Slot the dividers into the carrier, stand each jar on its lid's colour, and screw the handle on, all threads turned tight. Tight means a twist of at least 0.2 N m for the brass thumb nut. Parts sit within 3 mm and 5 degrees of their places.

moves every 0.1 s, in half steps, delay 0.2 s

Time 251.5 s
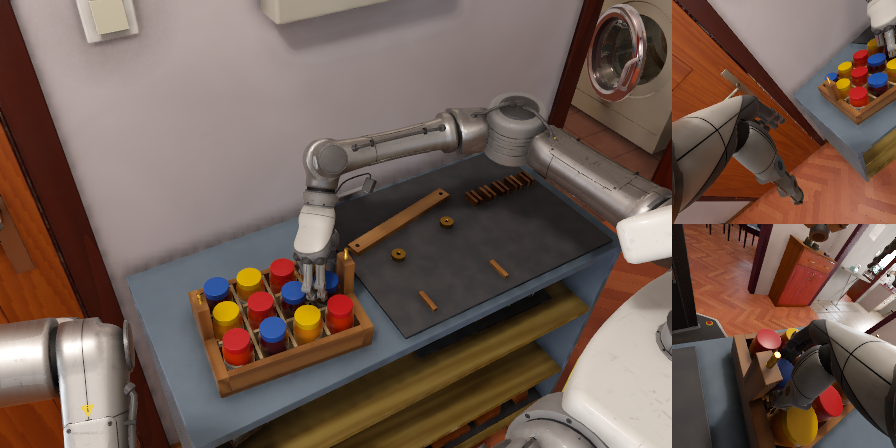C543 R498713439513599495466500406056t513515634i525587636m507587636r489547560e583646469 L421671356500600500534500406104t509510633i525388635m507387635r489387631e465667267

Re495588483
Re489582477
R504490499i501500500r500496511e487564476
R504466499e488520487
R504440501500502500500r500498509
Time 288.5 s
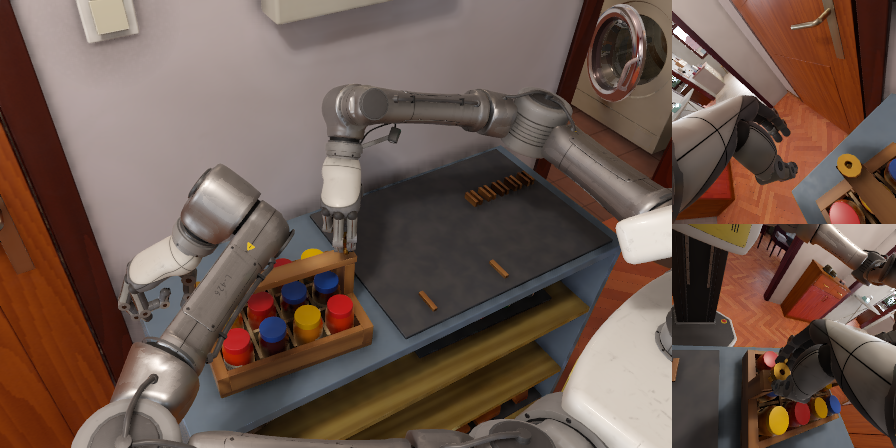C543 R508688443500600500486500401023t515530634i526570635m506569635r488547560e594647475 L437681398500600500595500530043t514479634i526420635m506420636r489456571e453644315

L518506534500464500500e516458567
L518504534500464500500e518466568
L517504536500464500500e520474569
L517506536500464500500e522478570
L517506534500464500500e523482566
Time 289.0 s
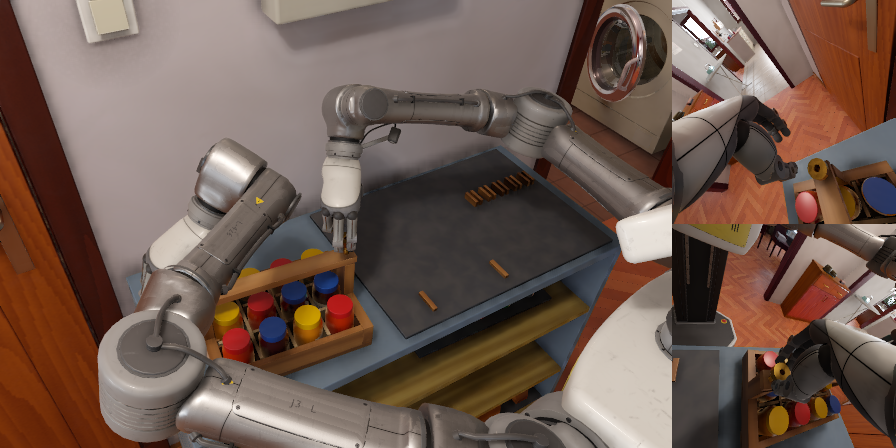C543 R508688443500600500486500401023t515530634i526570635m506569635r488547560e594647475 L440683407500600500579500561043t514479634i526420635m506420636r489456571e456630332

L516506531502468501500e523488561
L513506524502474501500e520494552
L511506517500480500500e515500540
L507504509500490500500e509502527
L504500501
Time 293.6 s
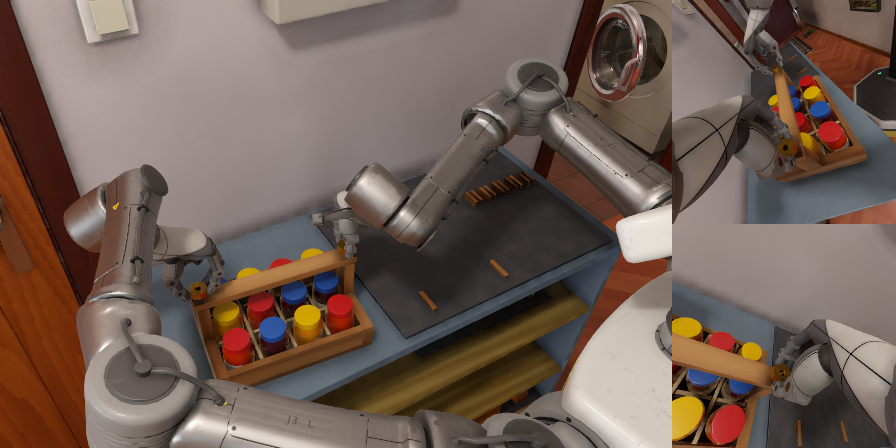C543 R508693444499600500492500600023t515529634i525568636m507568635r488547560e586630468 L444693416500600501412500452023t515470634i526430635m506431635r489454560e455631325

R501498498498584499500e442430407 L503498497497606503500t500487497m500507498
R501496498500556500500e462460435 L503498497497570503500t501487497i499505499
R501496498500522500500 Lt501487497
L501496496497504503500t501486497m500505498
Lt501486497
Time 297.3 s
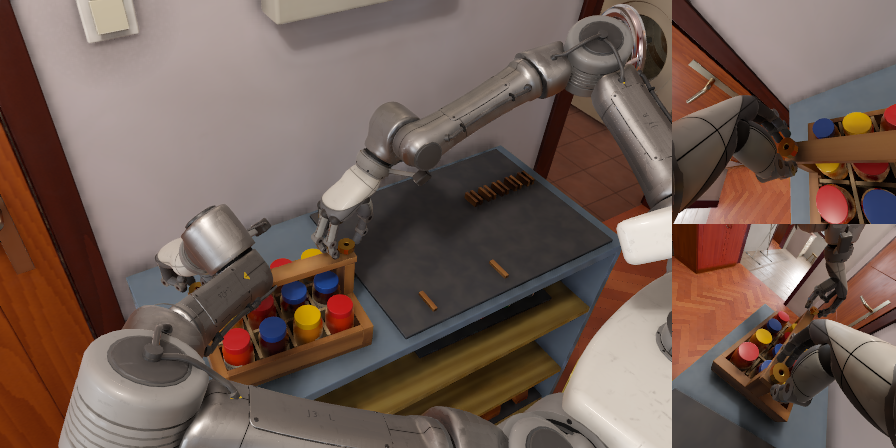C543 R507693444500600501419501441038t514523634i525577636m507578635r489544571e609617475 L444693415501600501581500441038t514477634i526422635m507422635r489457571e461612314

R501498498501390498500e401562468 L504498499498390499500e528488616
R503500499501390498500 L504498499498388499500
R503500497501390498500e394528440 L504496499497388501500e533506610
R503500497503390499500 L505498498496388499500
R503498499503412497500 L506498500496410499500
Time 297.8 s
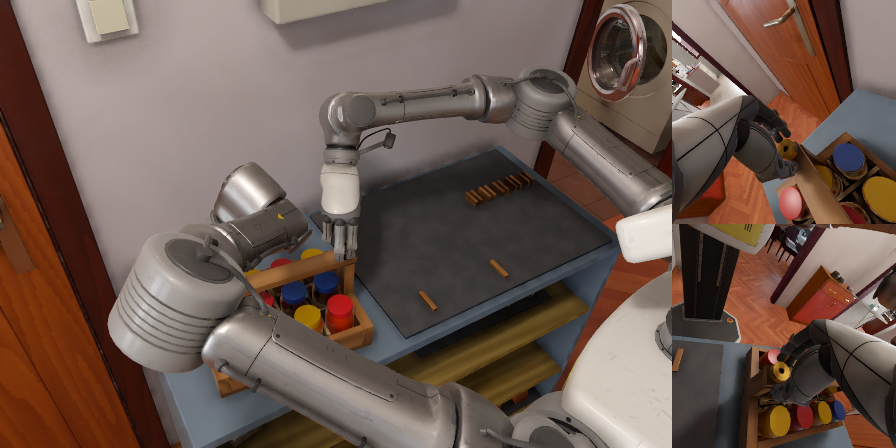C543 R507692444499600499504500400038t514523634i526577636m507578635r489544571e590637472 L444693415500600502594499535038t514477634i526422635m507422635r489457571e466608340

R503498499503454497500 L506498500498454499500
hold
hold
R504498499503500499500
hold
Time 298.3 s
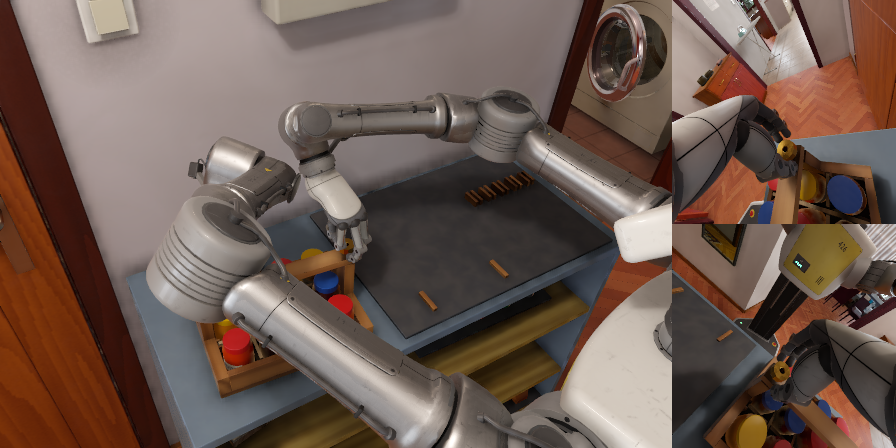C543 R507692443499600499560499420038t514523634i525577636m507578635r489544571e575639462 L444693415500600500556500583038t514477634i526422635m507422635r489457571e470611354

Rt500502500i500497500m500498500 Lt500498500i500501500m500501500
Rt501505500i500494500m500495500 Lt501494500i500504500m500505500
R504498499502504501500t501508500i500491500m500492500 L504498499500504500500t501491500i500508500m500508500
R504498499502508501500t502510500m500490500 L504498499500508500500t502490500i500510500m500510500
R504500501500514500500t500502500i500497499m500499500e506498502 L503498499500514500500t500499499m500504500
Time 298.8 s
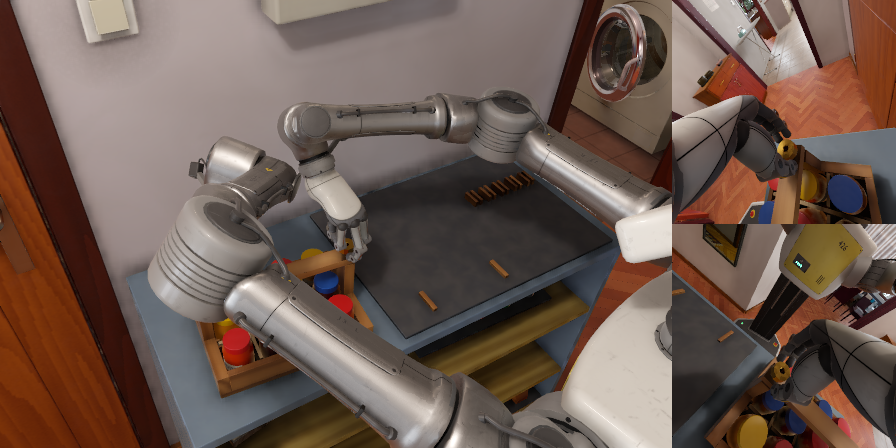C543 R507692444500600500561500420034t514525634i526575636m507576635r489544571e575639462 L444693415500600500556500583035t514475634i526424635m507424635r489457571e471611354

R502500501500534500500t500504498i499496498m500500498r500500499 L503498499500532500500t500496498i500499499m500499499r500500499e498494489
R502500501500556500500t501509497i499494498m500497498r500500497 L503498499500554500500t501490497i499501499m500500499r500500497
R504498501499580502500t501511497i499492498m500495498 L503498499500580500500t501485496i499502498m499503498
R504498499499598502500t500510498r500500497e583486551 L503496499502600501500t501487497i499504499r500500497e474494420
R503498499499608502500t500510498i498491498r500500497 L501496496502610501500t501487498i499505499m500504499r500500497
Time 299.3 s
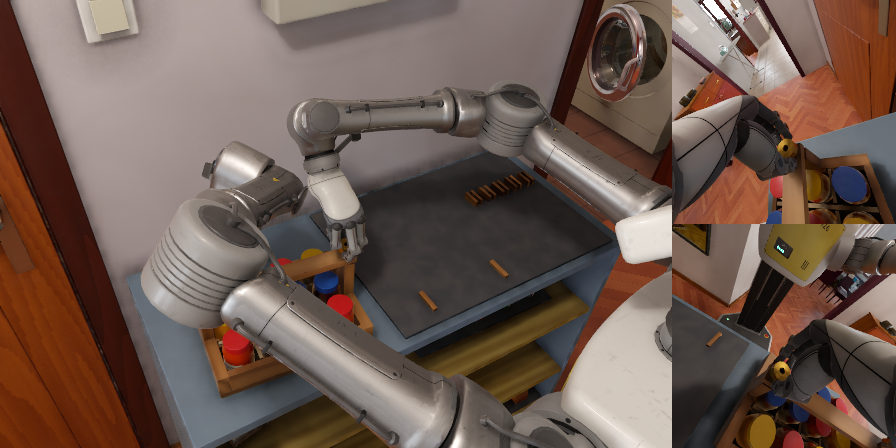C543 R507693444500600501538501408025t515531634i526572636m507572635r489544570e580638466 L444693415500600500575500566026t515471634i526429635m507429635r489457570e469609350

R503498499499610502500t500511498m500495499r500500497e594458540 L501496496502612501500t501488498r500500497e471510398
R503498499499610504500t501511497m500496499r500500497 L501498498502612501500t501488497r500500497
R502498501499608504500t501512497i499492498r500501497e571416504 L501498498503610499500t500489497i500506498m500505498r500499497e478522401
R502498501499590504500t501512497r500501497 L501498498503592499500t500489497r500499497
R500498500499570504500t501512497r500501497 L501498498503574499500t500490497r500499497
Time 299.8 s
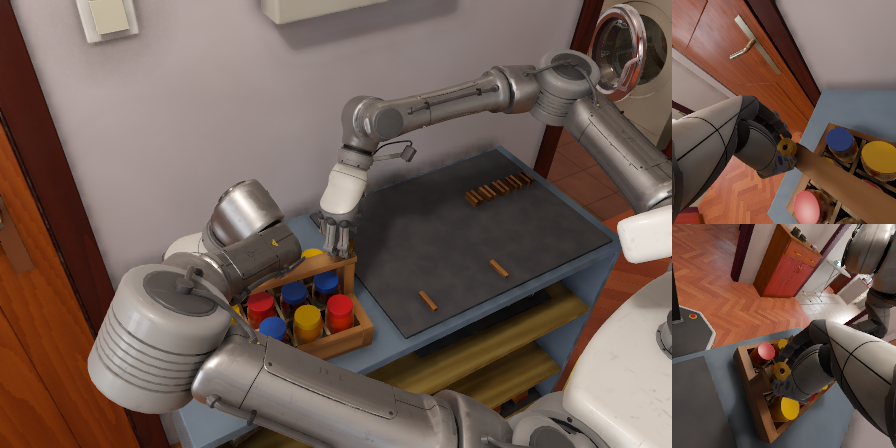C543 R508693444501600501455502411024t515530634i526571636m507570635r489544565e603628477 L444693416500600499599500485024t515469634i525428635m507429635r489457566e462610325

R500498500499562502500t501512497r500501498e497406454 L503496499503564499500t500490497m500506498r500499498
R502498501499558502500t501512497m500498499e486406444 L503496499503560499500t500490497e499502472
R503498499499554502500t501513496i498494498r500502499e490444464 L503496499503556499500t500490498r500498499
R503498499500550500500t501514496 L502496501500552500500t500491498i499507499
R503498499500550500500t501514496 L504498501500552500500t500491498
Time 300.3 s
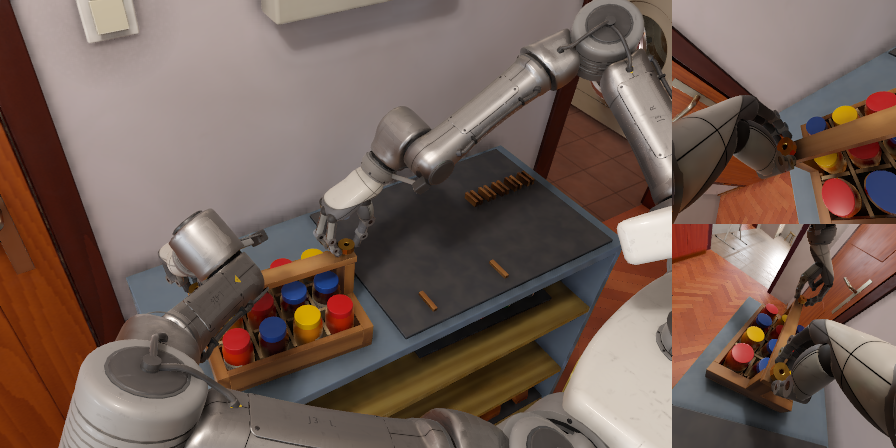C543 R508693444501600500405501469024t515529634i526569635m507569635r489546561e608602468 L444693415500600499557500418024t516468634i526428635m507429635r489455561e461612309

R503498499501552503500t501513496 L503496499500552500500t500490498
R501498498501558503500t501513497 L503496499500556500500t500489497e494516506
R500498500501564503500t501513497 L503498499500562500500t500490497e479550505
R498498499500566500500t501512497 L503498499500568500500t500489497e472572507
R498498499500578500500t501513497e446490472 L503498499500580500500t500489497e470586523
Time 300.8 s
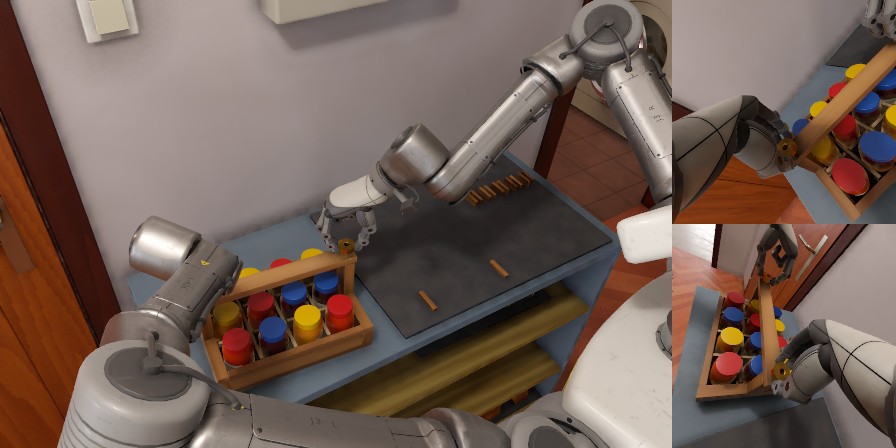C543 R508693444500600500402500518024t515530634i526570635m507570635r489547560e609605469 L444693415500600499511499401024t515469634i526429635m507429635r489453560e461612308

R500498500500594500500t501513497 L503498499500596500500t500489497
R500498500503606499500t501513497e412478438 L503498499501608498500t500489497
R500498500503610499500t501514497 L504498499499612497500t499490497
R500498500503610499500t501513497e407492428 L504498499498612499500t499490497
R500498500501610498500t501514496 L505498498497612501500t499490497
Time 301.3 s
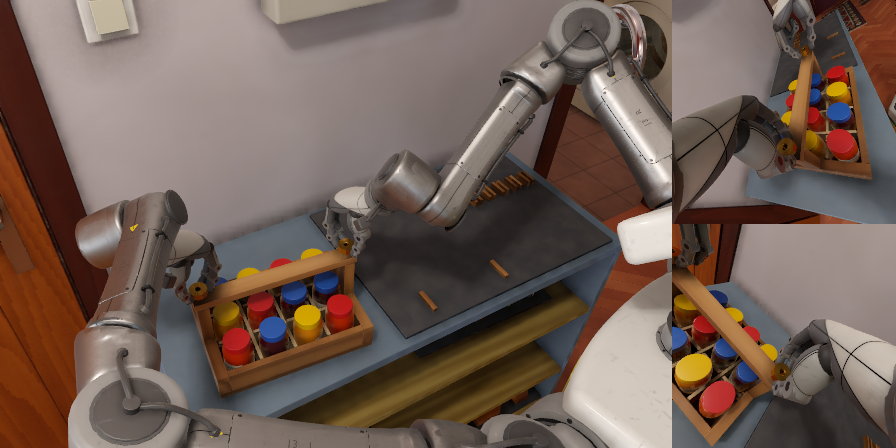C543 R508693444499600499434501576024t515529634i526569635m507569634r489547560e595602461 L444693415499600500445499417024t515469634i526428635m507429635r489453560e455631317

R501496498501610498500t501514496i500496499m500499500 L505498498497612501500t499489497i499505498e530516630
R501498498501610496500t501515496 L505498498497612501500t499488498
R501498498501582496500t501515496 L505496498497584503500t500488497i499503499
R501496498501538498500t501514496 L503496497497538503500t500487497m500504498
Rt501514497i499495499 Lt500486496
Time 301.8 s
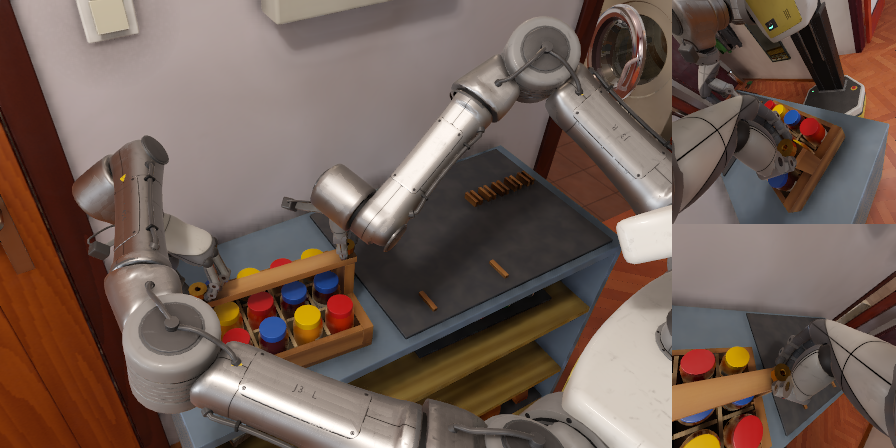C543 R508693444499600500539501592024t515529634i526569635m507569635r489547560e574603445 L444693416501600502401501516024t515471634i525430635m507431635r489453560e459638347

Rt501513497m500497499 Lt500487496
R503498499500500500500t500513497 L503498499500500500500t499487497
Rt500512497 Lt499487497
Rt500512497i499493498 Lt499487497
Rt500512497 Lt499487497
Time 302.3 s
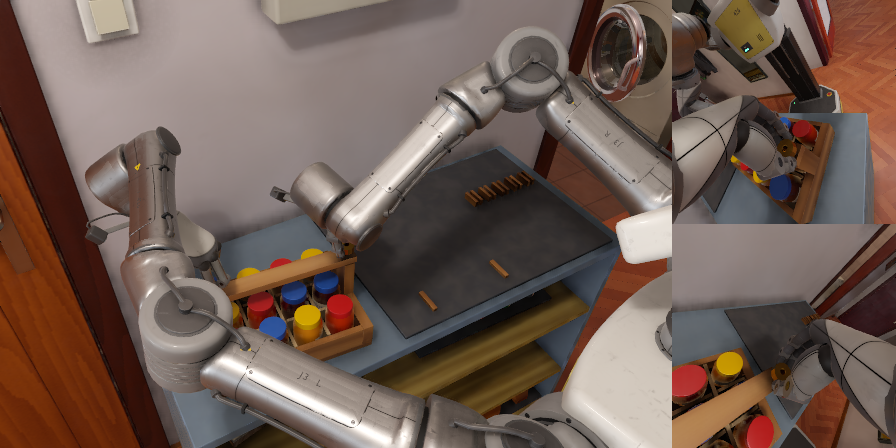C543 R508693443499600500554500584024t515530634i526570636m507570635r489547560e571604443 L444693416502600501405501532024t515471634i525430635m507431634r489453560e461639351

Rt500512497 Lt499487497
R502498501t500507498i499496499m500498499 L505496498499498504500t499493498i500502499m500502499
R501496503498498499500t500501500i500499500m500499500 L505496498499496504500t500499500i500501500m500501500
R501496503499494497500t500499500i500501500m500501500 L503496497499494504500t500501500i500499500m500499500
R502498501499490497500 L503496499499490504500
R503498499500478500500i500502500m500502500 L501496498499476504500i500498500m500498500
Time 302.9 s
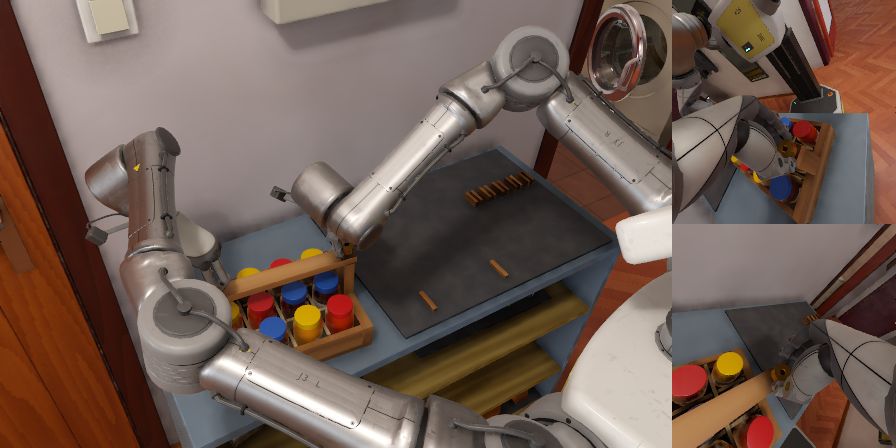C543 R508693444499600500553500585026t515528634i526570636m506570635r489547560e572604443 L444693416502600501405501531026t515473634i525430635m507431634r489453560e460639351

R504498499500456500500t500500499i500502500m500502500 L503498499499456502500t500500499i500498500m500498500
R504498499500432500500t499497500i500505500m500505500 L503498497500432500500t499504500i500495500m500495500
R504498499498410499500t499495500i500506500m500505500r500498505 L503496497500408500500m500494500r500502505e477486415
R505498498498396499500t499495500r500497507e568494559 L503494497500394500500i500496500r500501506
R507498498500392500500t500498500r500497507 L503494499502388501500t500501500i500498501m500497501r500501506
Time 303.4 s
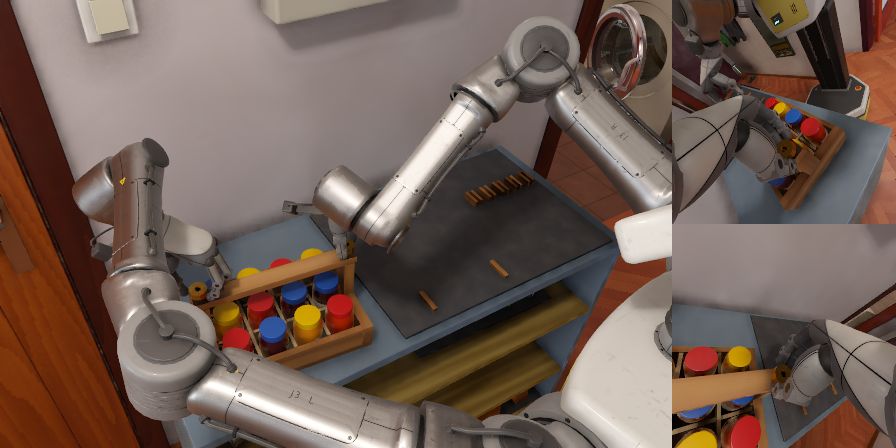C543 R507693444500600501523500597031t515526634i526573636m506574635r489547560e576602447 L444693416500600500400500500031t515474634i525427635m507427634r489453560e457639342

R506498500499390502500r500499505e582516568 L503496499502386501500r500501505
R504500499497390501500t500501500r500499504 L501498498502386501500r500502505
R504500499497398501500r500500503 L503498499504394501500e513448424
R506500502499410502500 L504496499504408501500
R503498503499420502500e551516529 L504496499504420501500i500499500e517448472
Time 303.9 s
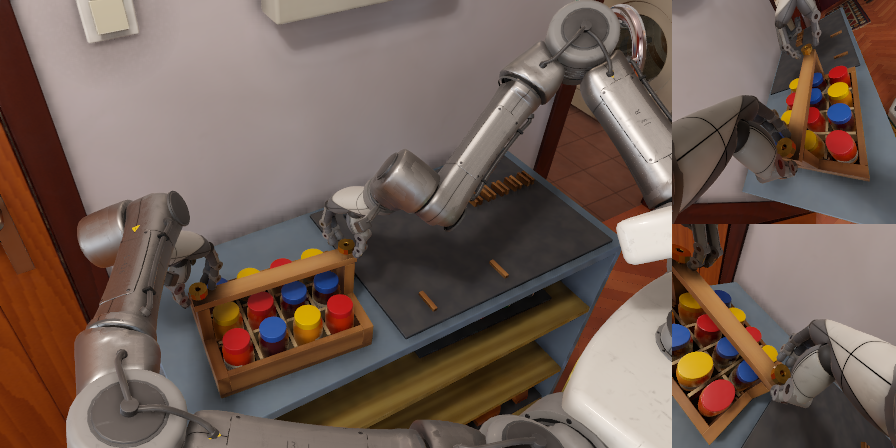C543 R508693443501600500425500566038t514523634i526578636m506577635r489543570e597603463 L444693415500600498456498410038t514477634i525423636m507422635r489457570e455630314

R501498503497426501500 L504498499504424501500
R502498501497430501500 L505498498502428501500
R504500499498430499500e500460477 L507498498502430501500e493520495
R503498503500436500500 L504496499504434501500
R497494503499446502500e483480481 L503498499504442501500
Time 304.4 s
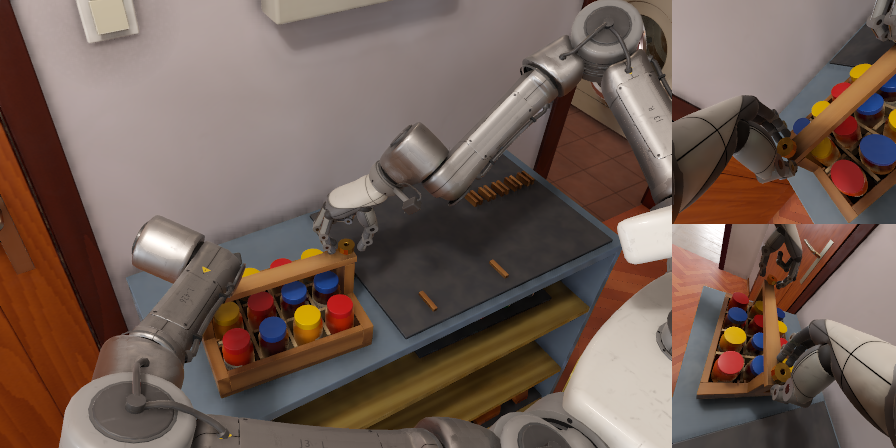C543 R508693443501600500400501500038t514523634i526578636m506577635r489544571e610605470 L444693415501600499528499404039t514477634i525422636m507422635r489457571e459619306

R498496499499452502500 L504498501502452501500
R504500499500454500500e513596558 L505498504499454502500
R508500503500454500500 L505498504497454501500
R506500502500440500500 L504498501498438499500
R503498497501416498500 L503498497500414500500
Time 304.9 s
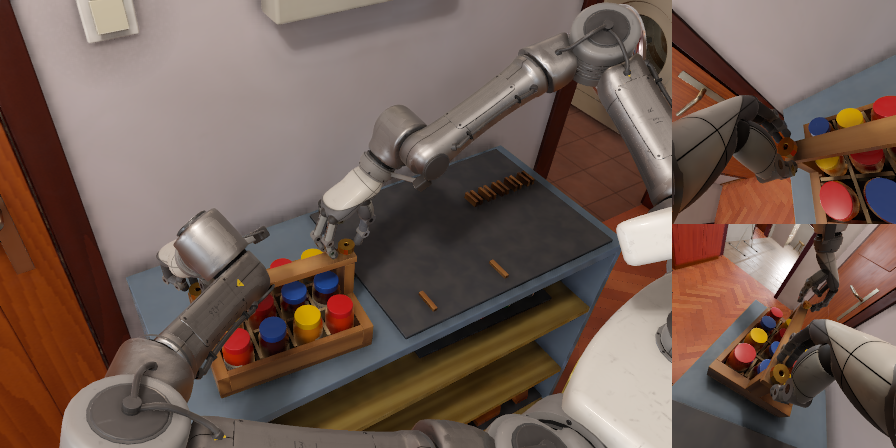C543 R507693443500600500410500457038t514523634i526578636m506577635r489544571e609607471 L444693415500600501568500426039t514477634i525422636m507422635r489457571e457622308

R501498496501398498500 L503498497500398500500e506492596
R502500501498392499500 L502498501497392501500
R502500501498390499500e400560466 L504498501497390501500e524482617
R503500499501390498500 L504498499497390501500
R503498497503392499500e391518437 L503496497497390501500e530496606
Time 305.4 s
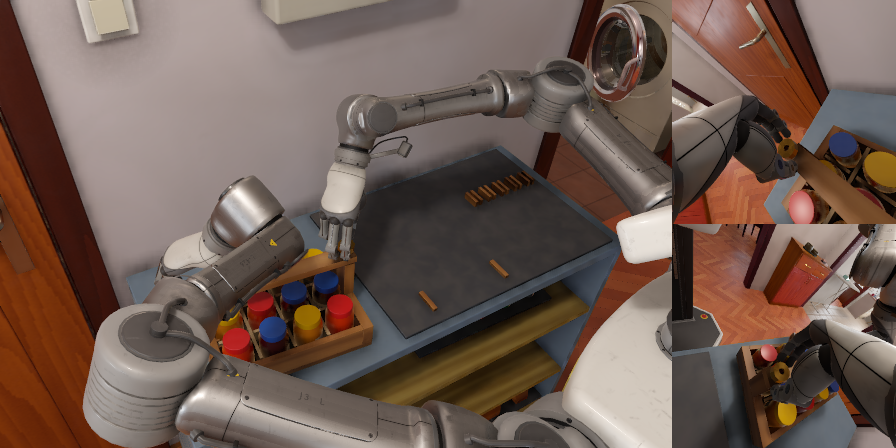C543 R508692444499600500466500406038t514523634i526578636m506577635r489544571e599633476 L444693415501600501600499497039t514477634i525422636m507422635r489457571e458621326

R501500496503390497500e396506428 L505498498496388499500e545480606
R501498496503414497500 L506496500498412499500e547470589
R503498499503458497500 L506494502498458499500
L504494499498490499500
hold
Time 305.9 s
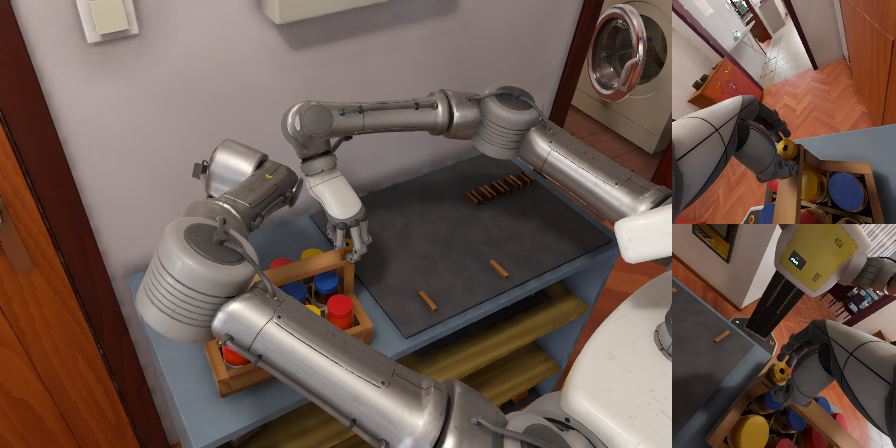C543 R507693443499600498559499420038t514523634i526578636m506577635r489544571e576638463 L444693415500600501557500582039t514477634i525422636m507422635r489457571e467616351

hold
R503500499502502501500t500503500i500496500m500497500 L502500501500502500500t501497500i500504500m500504500e507498511
R503502499502504501500t501506500i500492500m500494500 L502500501500504500500t501493500i500508500m500507500e510490512
R504500499502508501500t501509500i500490500m500491500 L504496499500508500500t502490500i500510500m500510500e508488507
R504498499500516500500t502510500i500494499m500489500 L504496499500516500500t502489500i500506500m500510500e506490502
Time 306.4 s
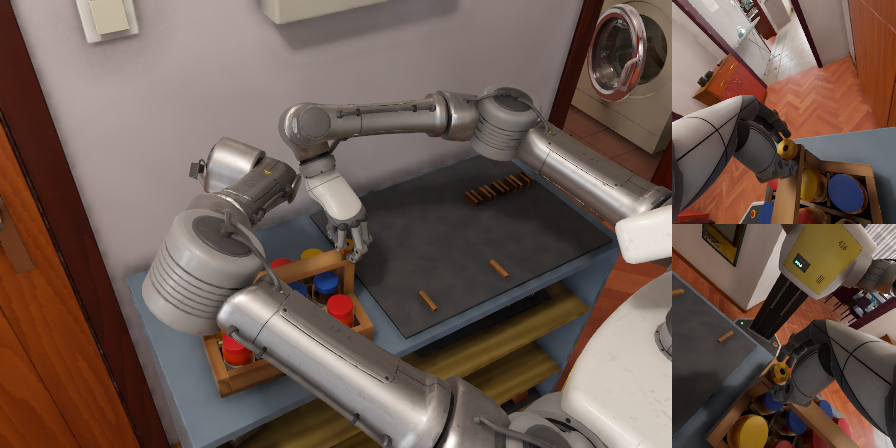C543 R507693444500600500560500420035t514525634i526576636m506576635r489544571e575638462 L444693415500600500556500583035t514475634i525424636m507424635r489457571e468614353

R504498499500536500500t500504500i499498499m501500500 L503496499500536500500t500502500i500502500m500505500
R504500501500558500500t500504499i499496499m500500499r500500499e540496529 L503498499500558500500t500497499i500504499m500501499
R504500501499582502500t500509497i499494498m500497497r500500497 L503500499502582501500t501491497i499506498m500503497r500499498
R503498499499600502500t501511496i499493498m500494497e583482551 L503498499502600501500t501485496i499508497m500505497r500500497
R504498499499608502500t500510497r500500497 L504496499502608501500t501485496r500500497
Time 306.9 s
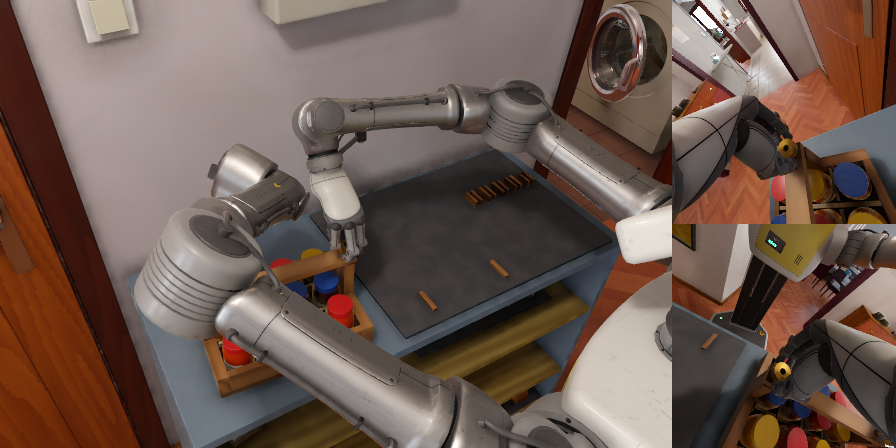C543 R508693444500600501530501405025t515530634i526571636m507572635r489544571e580637466 L444693415501600499581500558025t515472634i526430636m507431636r489457571e468610349

R502498501499610502500t501512497i498492498m500494498r500500497e591454535 L503496499502610501500t501487497i499508498r500500497
R502496501499610504500t501512498m499494499r500500497 L503496499502612501500t501488497r500500497
R502496501499606504500t501512497r500500497e565412498 L504496499503608499500t501488497i499509498m500506498r500500497
R503498499499588504500t501512497r500501497 L504496499503590499500t501489497r500500497
R503498499499570504500t501513497r500501497 L504496499503570499500t501489497r500499497
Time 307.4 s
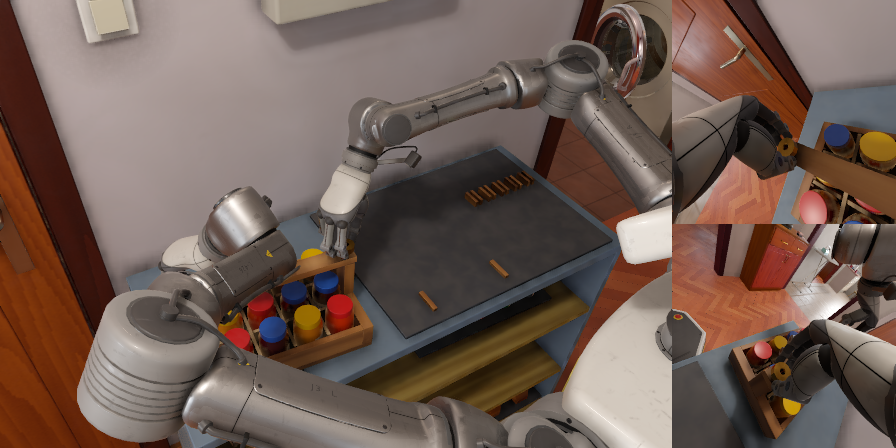C543 R508693444501600501444502417024t515530634i526570635m507570635r489544566e604626476 L444693415500600499596500472024t515470634i526429636m507430635r489456566e461612323

R502498501499560502500t501513497i499493499m500496499r500501497e486390438 L504498501503562499500t500490497i498511497r500499497
R501496503501556503500t501513497r500501498e465380413 L504496499503556499500t500489497
R504496501501546503500t501513497i499494499m500497499r500501498e469418432 L504496499503546499500t501489497i499510497r500499498
R505498498499536502500t501514497i499494498r500501499e496486488 L504496499501538498500t500489497
R504500499497534501500t501514496 L506496502499536497500t500490497r500499499
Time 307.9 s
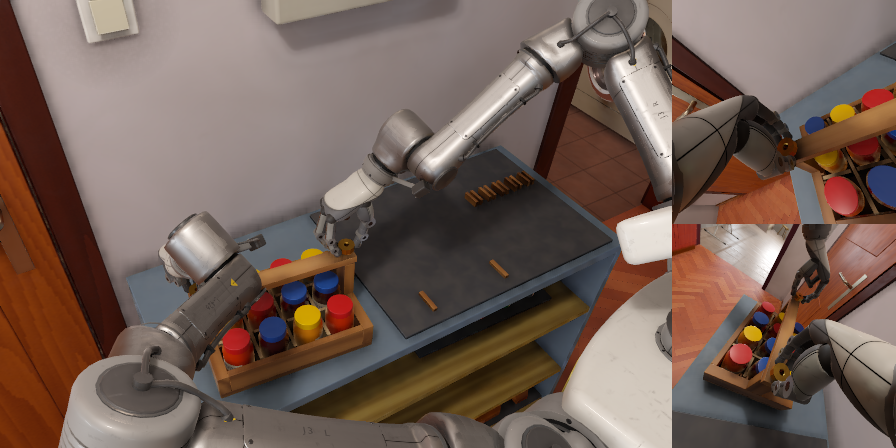C543 R507693444501600501405501470024t515529634i526569636m506568635r489545561e605596462 L444693415499600500557500418024t515469634i525429636m507430636r489455562e460616308

R504498499499536502500t501514496 L506496500499534497500t500490497r499499499
R503498499500536500500t501513496 L507496498501534498500t501489497e503490510
R503498499500536500500t501513497i498493498m500496498 L505496498500536500500t501488498
R503498499501548503500t501513497 L505496498500548500500t501489498e495510513
R503498499501560503500t501513497 L505496498498560499500t500489497
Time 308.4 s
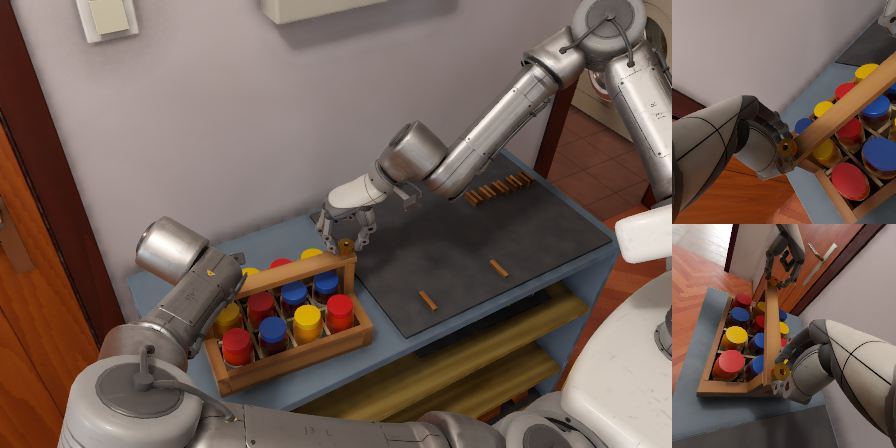C543 R508693444501600500400501506024t515529634i526569636m506569635r489546560e608599466 L444693415500600500522500402024t515470634i526429636m507430635r489454560e460614307

R503498499500568500500t501513497e461500484 L505498498499568497500t501489497
R503498499500578500500t501513497 L505498498499580497500t500489497
R501498498500590500500t501513497e428480453 L507496498499592497500t500489497
R501498498500600500500t501513497 L507498498499602497500t500489497m500507497
R502498501501606498500t501514496e409484427 L507498498499608497500t501489497
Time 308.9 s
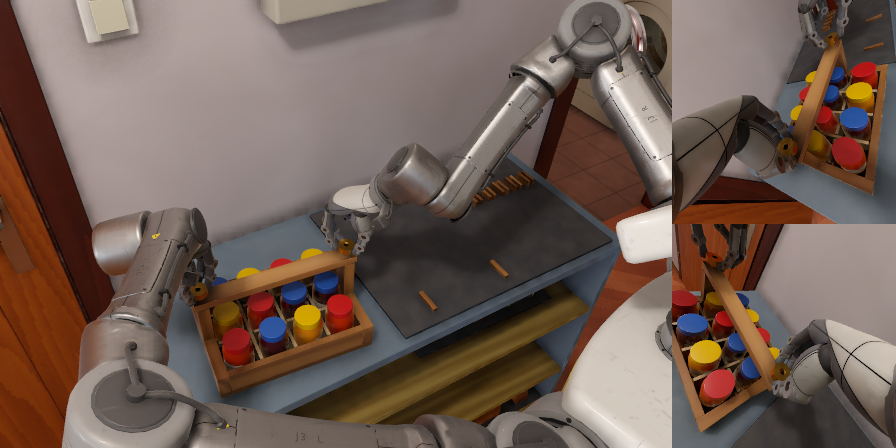C543 R508693444499600500423500564024t515529634i526569636m506569635r489546560e602601464 L444693416498600500460499408024t515469634i526429636m507430636r488454560e457621310

R502498501501608498500t501514496m500497499 L508498496497612497500t501489497
R503498499501610498500t501514497i499495499e413504428 L506496496496612499500t501488497e515540631
R503498499501610498500t501515497e417506423 L505498498498610499500t501488497
R503498499501608498500t501514497 L506498496497610501500t501488497
R501498496501580498500t501515496 L504496495496582501500t501488497
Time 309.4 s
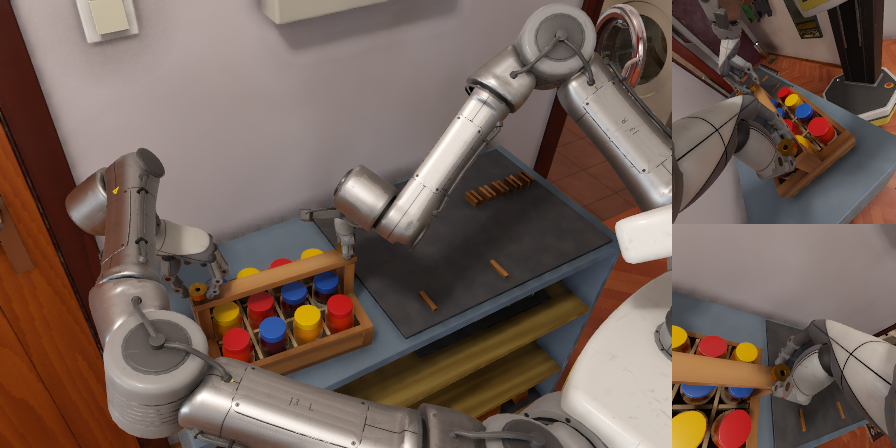C543 R508693444499600499511501599024t515528634i526568635m506568634r489546560e581597447 L444693416500600501401500485024t515470634i526430636m507430635r488454560e456634335

R501498498501538498500t501515496 L503496497496538501500t501487497i499508498
Rt500514496i499494498 Lt501487497m500505498
Rt500514496 Lt501486497
Rt500513496 L503498497500500500500t501486497
Rt500513497 Lt501486496
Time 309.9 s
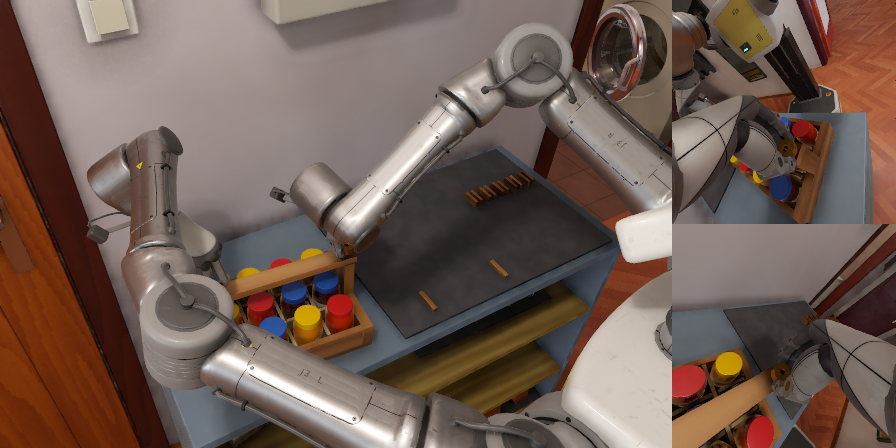C543 R508693443500600501554500584023t515530634i526569636m506569635r489546560e570600438 L444693416501600501406500533024t515471634i526431635m507431635r488454560e461638351

Rt500513497 Lt501486496
Rt500513497 Lt501486496
Rt500513496 Lt501486497
Rt500513496 L504498499500500500500
Rt500513496
Rt500513497
Rt500513497
Rt500513497 L504498499500500500500
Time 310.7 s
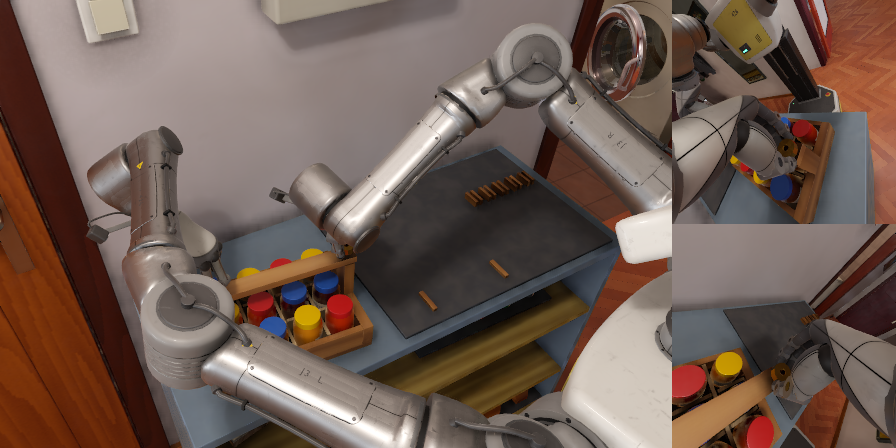C543 R508693443500600501554499584024t515530634i526569636m506569635r489546560e570600438 L444693416501600501406501534024t515471634i526431635m507432635r488454560e461638352

Rt500513497
Rt499513497
Rt499513497
Rt500510498i499495499m500497500 Lt501490498i499505499m500503499
R502498501497498501500t500503500i500498500m500499500 L503496497499496502500t500497500i499502500m500501500
R502496501497494501500t500499500i500501500m500500499 L502496494497492503500t500501500i500499500m500499500
R502498501500490500500m500501500 L502496494497488501500
R500498500500484500500i500501500 L501496496500482500500i500499500m500499500
R501498498500466500500t500500499i500502500m500502500 L501498496500464500500t500500499i500499500m500499500
R503498499500442500500t500498500i500504500m500504500 L503498497500442500500t500502500i500497500m500497500
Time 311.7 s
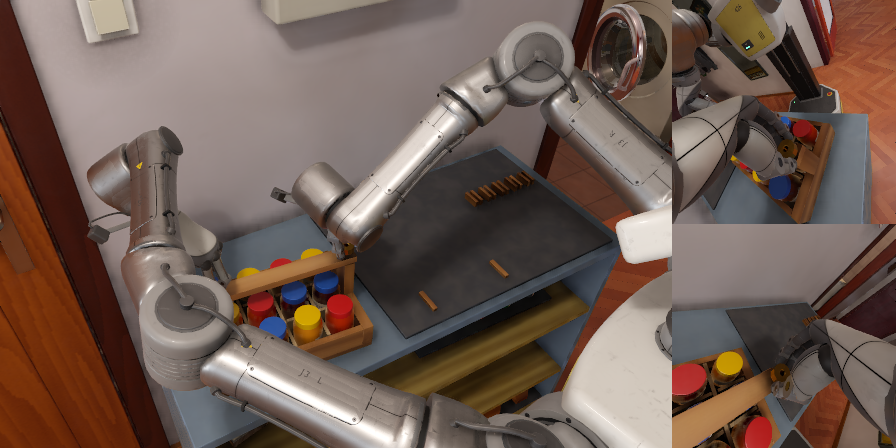C543 R508693444500600500551500586027t515527634i526570636m506570635r489546560e571600438 L444693416500600500404500529027t515473635i526430636m507430635r488454560e461638351

R504498499499418502500t499495500i500507500m500507500r500499503 L503496497500418500500t499506500i500493500m500493500r500501503e480486427
R504498499497400501500m501506500r500499506 L503496499502398501500t499504500m500492500r500501506
R506498500498392499500t500498500r500499506e574498567 L504494499502388501500t500501500m500496500r500501507
R506500500500392500500r500499506 L504494499503388499500r501501506
R504500499499392502500t500501500r500499505e584520575 L502494501503388499500r501501505e502456401
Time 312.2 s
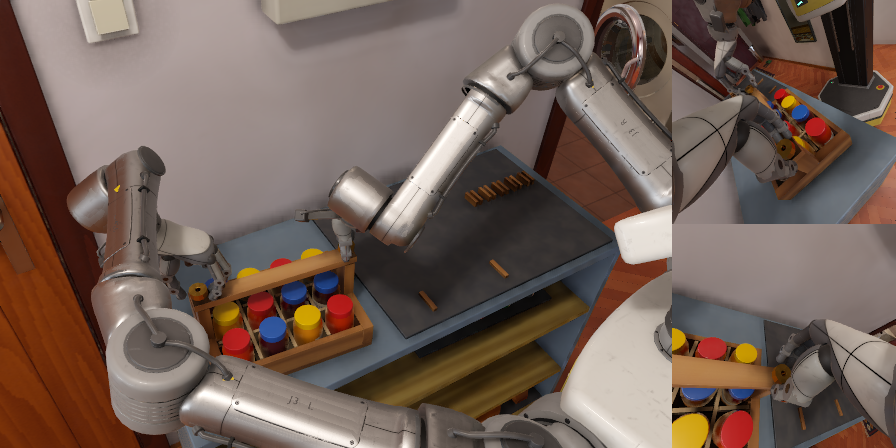C543 R507693444500600500493500600038t514523634i526577636m506577635r489545563e581596447 L444694415499600499405499469038t514478634i526424636m507423635r488455563e456635334

R504500501497394501500r500499504 L500498500502390501500
R504498501497404501500e573526556 L503496499504402501500r500501502
R506500502497418501500 L504496499504416501500e519446464
R504498501497426501500 L504496499504424501500
R502498501497428501500 L504496499504428501500e515460495
